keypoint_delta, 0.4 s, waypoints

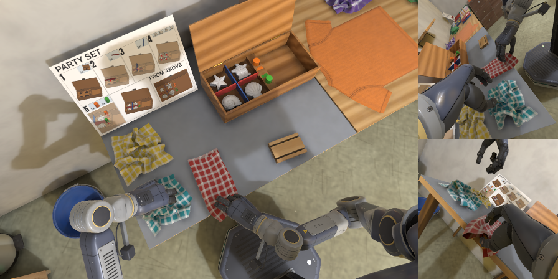R 39 914 65, -42 85 31, -69 -52 50, 40, tips 15 20 124, 24 74 125, 6 74 125, -10 40 66, -22 39 60. L -152 783 65, 0 100 0, -88 0 -48, 40, tips 14 -20 124, 24 -74 125, 7 -74 125, -10 -40 66, -22 -39 60. Base. Camera 946, -1 95 32, 100 1 0

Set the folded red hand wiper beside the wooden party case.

R493504511508503494500502500t500500500i500500500m500500500r500499500l501500499 L500500500496500498504500502t500499500i500500500m500500500r500500500l500500500 B500500500
